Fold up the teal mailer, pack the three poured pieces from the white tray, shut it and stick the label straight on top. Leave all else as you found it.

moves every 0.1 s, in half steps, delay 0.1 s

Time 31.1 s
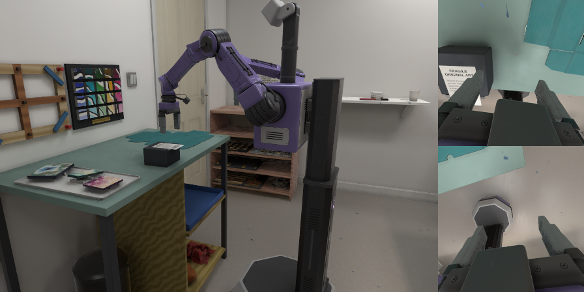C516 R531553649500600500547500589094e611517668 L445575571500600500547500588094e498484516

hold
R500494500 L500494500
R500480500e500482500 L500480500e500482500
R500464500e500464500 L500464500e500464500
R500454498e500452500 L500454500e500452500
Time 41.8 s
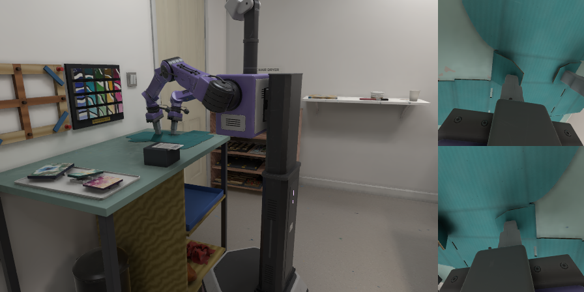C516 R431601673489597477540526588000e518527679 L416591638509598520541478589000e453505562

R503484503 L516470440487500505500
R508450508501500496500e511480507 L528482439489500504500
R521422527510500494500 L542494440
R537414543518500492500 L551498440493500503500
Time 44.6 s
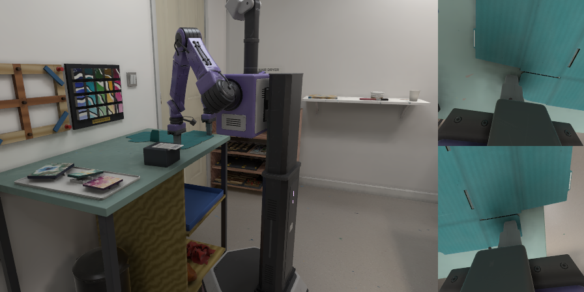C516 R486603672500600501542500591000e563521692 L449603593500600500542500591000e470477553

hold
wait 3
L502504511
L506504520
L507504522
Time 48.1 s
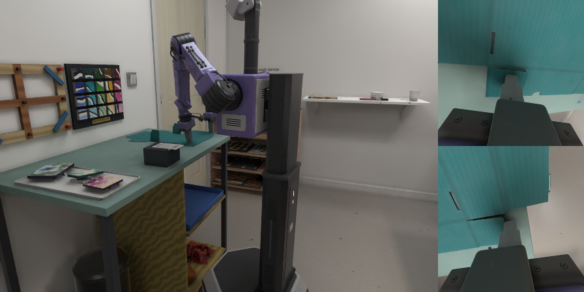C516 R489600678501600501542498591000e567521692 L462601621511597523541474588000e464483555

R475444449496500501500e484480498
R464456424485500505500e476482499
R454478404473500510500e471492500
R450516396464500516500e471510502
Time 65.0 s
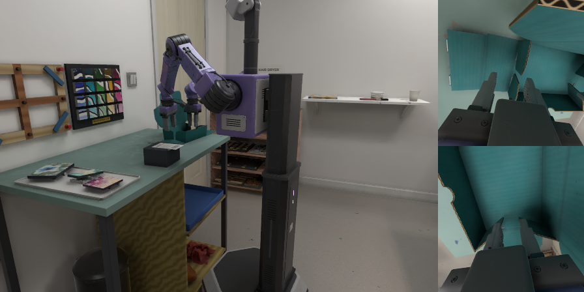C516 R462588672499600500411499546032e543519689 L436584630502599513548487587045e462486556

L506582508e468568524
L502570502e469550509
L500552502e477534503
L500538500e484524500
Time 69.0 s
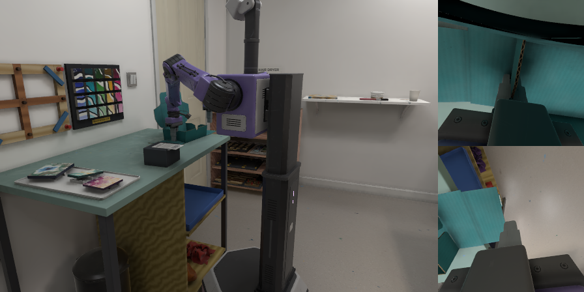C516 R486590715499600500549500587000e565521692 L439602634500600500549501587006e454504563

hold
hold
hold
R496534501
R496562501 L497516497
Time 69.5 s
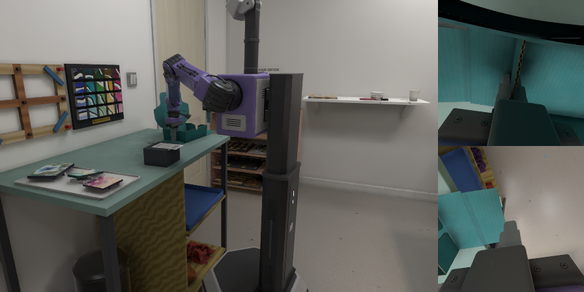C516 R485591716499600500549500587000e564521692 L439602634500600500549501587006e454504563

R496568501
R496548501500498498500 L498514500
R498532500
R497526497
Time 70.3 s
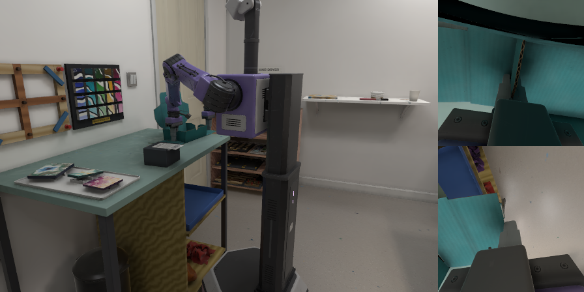C516 R484604714500600500549499587000e561524692 L439602634500600499549501587007e455504563

R491470494479500512500 L498512498
R490458488469500518500
R486448480463500520500
R483442474460500522500
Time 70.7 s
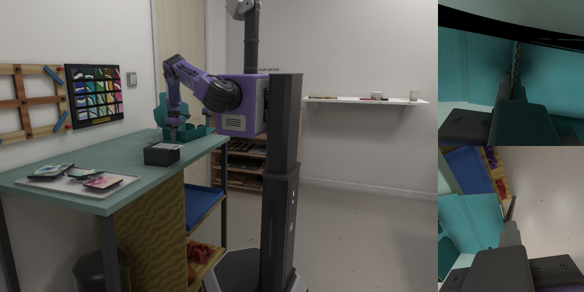C516 R483598712492599486548516586000e563524692 L439602634500600499549501587007e455504563

R479444465460500522500
R476460460463500520500
R478504462467500517500
R480542469475500513500
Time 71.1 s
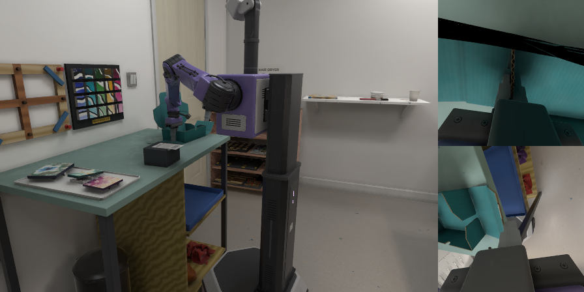C516 R480589706479590463544543579000e566524692 L439602633500600499549501587007e455504563

R479530473487502511500
R476490472499506512500
R473458467508508512500
R471454465510508510510e525494497
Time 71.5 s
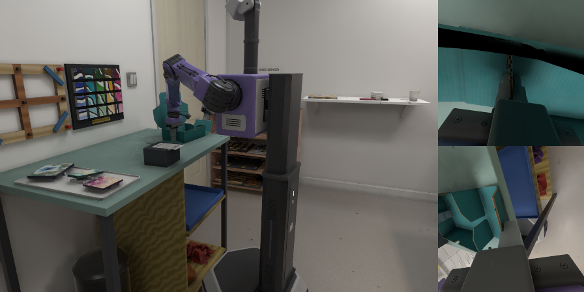C516 R476591701471586457542552575000e566526692 L439602633500600499549501587007e455504564

R469460464512508509509e519498498
R469468466514508509532
R468484462510506510500
R468498460506506512540
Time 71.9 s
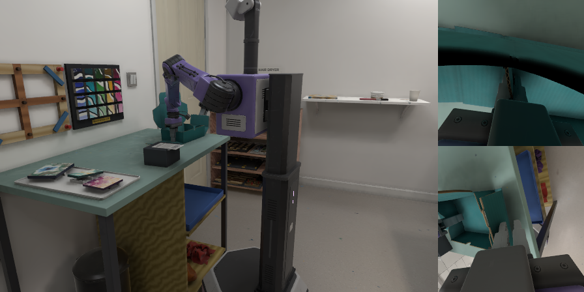C516 R471583695465587466543548577028e570525692 L439602633500600499549501587007e454504563

R465508453499506512540
R464512449499506512538
R476510462
R488504481
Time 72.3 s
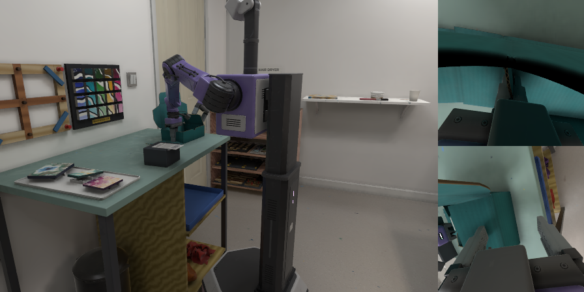C516 R465585686457584468542550575089e570525692 L439602633500600499549501587007e454504563

hold
hold
hold
R473506467511498496500 L502508502
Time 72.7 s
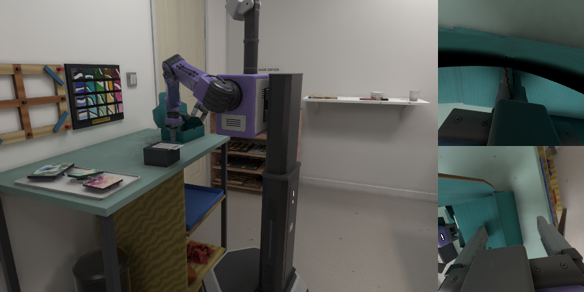C516 R464585685456584468542550575090e570525692 L439602633500600499549501587007e454504563

R450512440522498495490 L502510502
R445518434530500496500e440478501
R461524454531504499486e453488500 L500510500
R480526479532506503500
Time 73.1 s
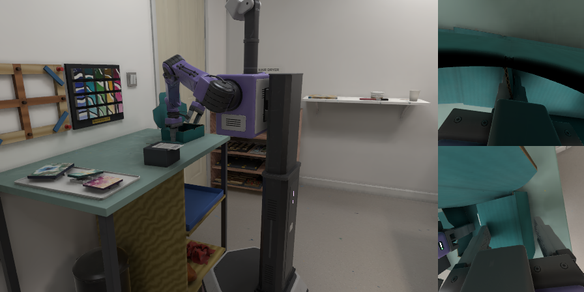C516 R457587675458589480543539582069e562521692 L439602633500600499549501587007e455505564

R491524496534506506492
R495526503533506507500
R497528503533506509488
R500530508532504511500
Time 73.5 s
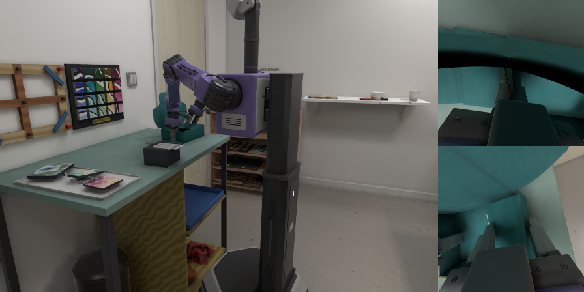C516 R456590675455589502546521586053e559520692 L439602633499600499549501587007e454504564

R501532506532504511490
R502534509532502511500
R503534507533502509490
R505530513534500506500
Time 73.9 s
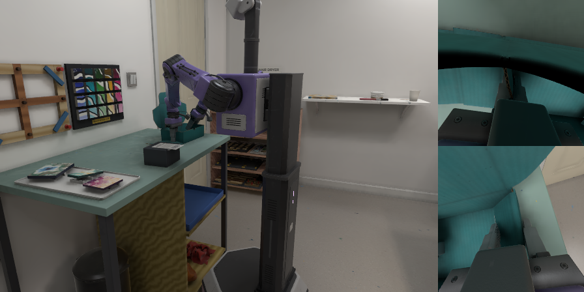C516 R456594677449582523547504588037e558520692 L439602633499600499549501587007e454504564

R505524513530500503490
R505514513520500500492
R506514512511502498490
R506514512502502498490
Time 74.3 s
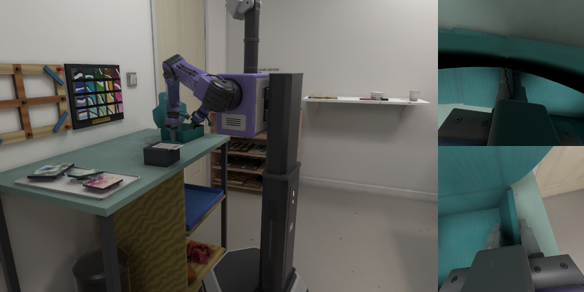C516 R457596678445576535545492589032e557521692 L439602633499600499549501587007e454504564

R506514512500502498490
R506516512496504501490
R504518511491504502490
R504524509498504500490
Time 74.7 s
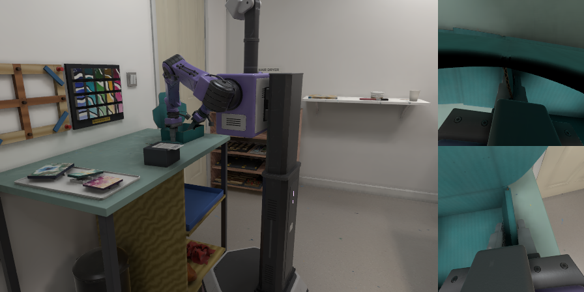C516 R457596679443576532545497589023e559522692 L439602633499600499549501587007e454504564

R504530509505504495490
R504538509508504494490
R504548509506502493490
R504552509506504493490
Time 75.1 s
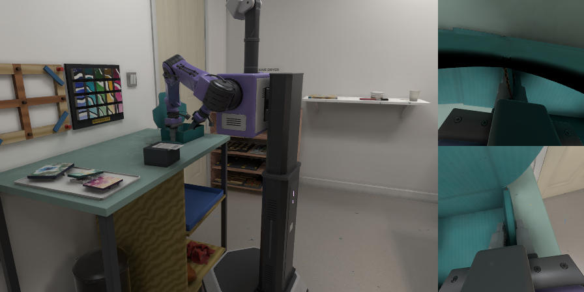C516 R457596679442575531545498589021e560522692 L439602633500600499549501587007e454505564

R504556509504504491507
R504552509505502489505
R504540509504502491510
R502510511505504495504
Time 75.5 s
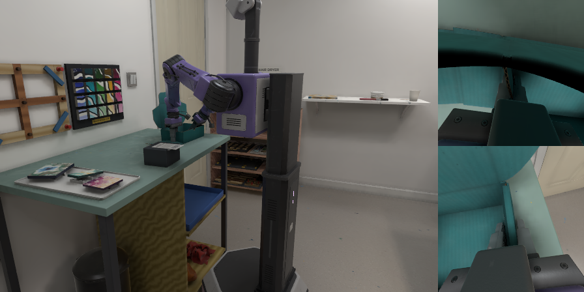C516 R457598679443576531545498589023e559523692 L439602633500600499549501587007e454505564

R500486508
R498478508
R498482508505502503500
hold
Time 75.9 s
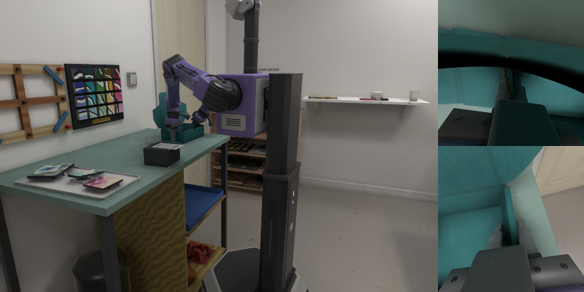C516 R458596679446577532546495589028e559522692 L439602633499600499549501587007e455504564

hold
hold
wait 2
R497502505
R496502507502498500492
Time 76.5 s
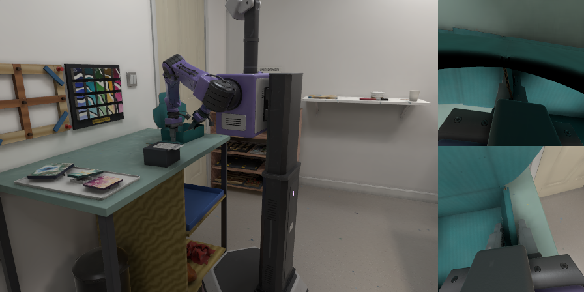C516 R458596680445577533546495588028e559522692 L439602633500600499549501587007e454504564

R496508507507498497500
R498512508512500494500
R499514506
R499514506505500497490
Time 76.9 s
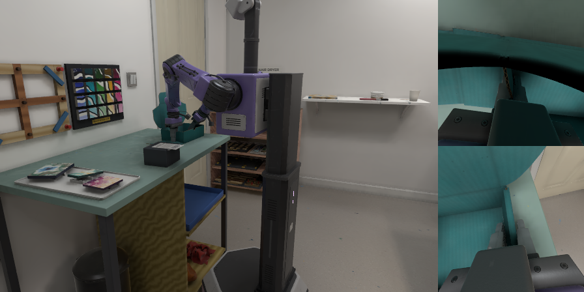C516 R457596680445576535545492589024e558521692 L439602633500600499549501587007e454505564

R499514506503500497490
R499514504505502497490
R497514503503502497500
R497516503500502498500
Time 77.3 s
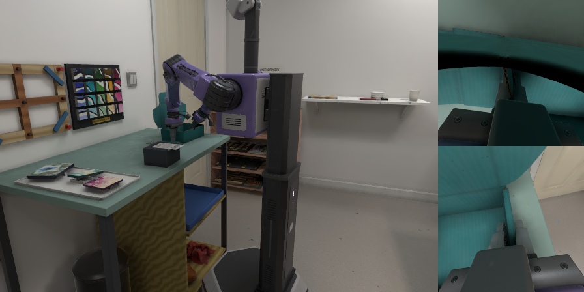C516 R458596680445576535545492589019e558521692 L439602633500600499549501587007e454505564

R498516502494502501500
R498518502489502502500
R498524502494502501493
R498528502502502498500
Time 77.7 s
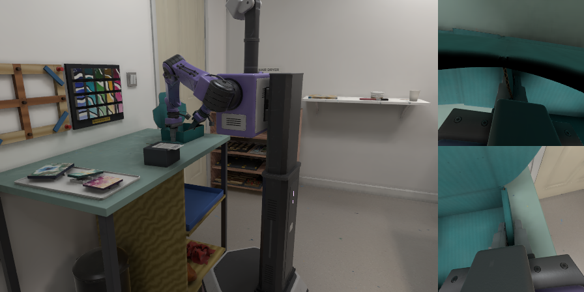C516 R458596680444576532545496589015e560522692 L439602633500600499549501587007e454505564

R497538503507502495500
R498544502505502495497e481516502
R498546502
R498544502501502496510
